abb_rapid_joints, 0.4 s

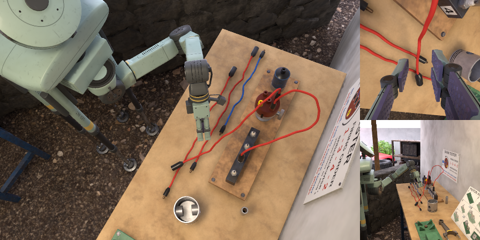R joints -66 87 52 117 72 95 -92, 656 -4 147, 27 -41 -87, 52 -70 49, 32. Torso joints 586. Camera 860 -307 1145, -28 28 -92, 87 48 -11
MoveAbsJ [-65.9,87.1,52.1,117.1,72.5,95.2,-92.1], vmax, fine, tool0;
g_MoveTo 31.6;
Set_torso [586.0];

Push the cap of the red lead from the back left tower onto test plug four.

MoveAbsJ [-53.0,87.0,62.9,111.8,59.1,96.0,-113.1], vmax, fine, tool0;
Set_torso [587.7];
